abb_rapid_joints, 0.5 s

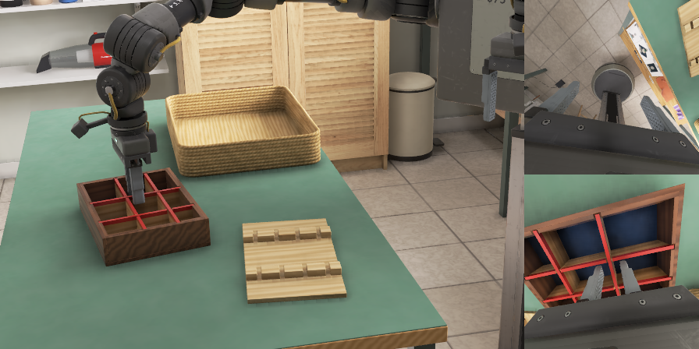R joints 104 43 -130 59 -69 24 -43, 590 -531 896, -1 0 -100, -50 -86 1, 31. L joints 127 18 -96 129 -71 31 -156, 372 106 1088, 0 0 -100, 0 -100 0, 110. Torso joints 705. Base. Camera 1557 595 1511, -71 -60 -37, -63 77 -4
T_ROB_R: MoveAbsJ [103.8,43.3,-129.9,59.1,-68.9,23.8,-43.1], vmax, fine, tool0;
T_ROB_R: g_MoveTo 30.7;
T_ROB_L: MoveAbsJ [127.0,18.3,-95.5,129.1,-71.4,30.9,-155.8], vmax, fine, tool0;
T_ROB_L: g_MoveTo 110.0;
Set_torso [705.1];
Set_base [0.0,0.0,0.0];

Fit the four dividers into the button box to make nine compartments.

T_ROB_R: MoveAbsJ [119.2,49.5,-128.1,76.9,-79.5,21.1,-45.4], vmax, fine, tool0;
T_ROB_R: g_MoveTo 106.7;
T_ROB_L: MoveAbsJ [126.9,18.3,-95.6,128.9,-71.4,30.8,-155.9], vmax, fine, tool0;
Set_base [0.1,0.0,0.0];
